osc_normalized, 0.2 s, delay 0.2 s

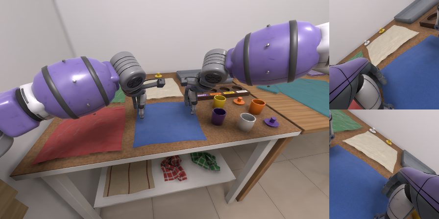R 631 -209 58, 0 0 -100, 100 -7 0, 45, tips 15 17 124, 21 77 125, 4 77 125, -12 77 122. L 646 -15 58, 0 0 -100, -100 7 0, 45, tips 15 -17 124, 21 -77 126, 4 -77 125, -12 -78 122. Base. Head -12 35. Camera 213 -18 364, 80 -16 -58, -20 -98 0

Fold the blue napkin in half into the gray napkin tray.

[0.001, 0.000, -0.068, -0.002, -0.008, 0.000, 0.05, 0.000, 0.000, 0.000, 0.000, 0.000, 0.000, 0.000, 0.000, 0.000, 0.000, 0.000, 0.000, -0.005, 0.001, -0.067, -0.003, -0.014, 0.000, 0.06, 0.000, 0.000, 0.000, 0.000, 0.000, 0.000, 0.000, 0.000, 0.000, 0.000, 0.000, 0.000, 0.000, 0.000, 0.000, 0.000, 0.000]
